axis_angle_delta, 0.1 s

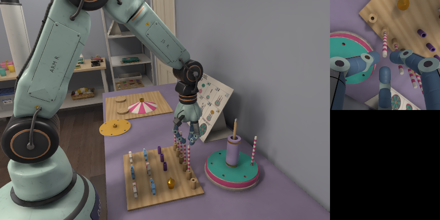R 432 53 193, 0 0 -100, -28 96 0, 17, tips 0 -17 146, 15 8 147, -15 8 147. Base. Camera 186 -549 616, 24 87 -42, 96 -29 -5

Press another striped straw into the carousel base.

position: 0.0 0.0 -0.1; rotation: 0.30 0.90 0.32 0.2; gripper: 1.7; thumb: 0.0 0.0 0.0; index: 0.0 0.0 0.0; middle: 0.0 0.0 0.0
base: 0.0 0.0 0.0
